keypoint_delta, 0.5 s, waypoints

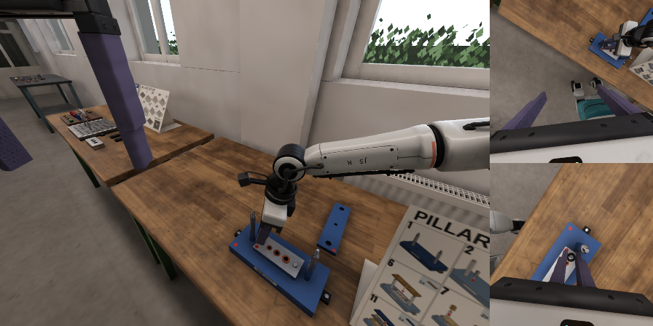R 47 447 305, -17 98 4, 22 0 98, 20. L -183 99 165, 0 100 0, 100 0 2, 128. Base. Camera 528, 0 55 84, 100 0 0

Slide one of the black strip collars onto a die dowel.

R501503500504501520495501482 L500500500 B500500500
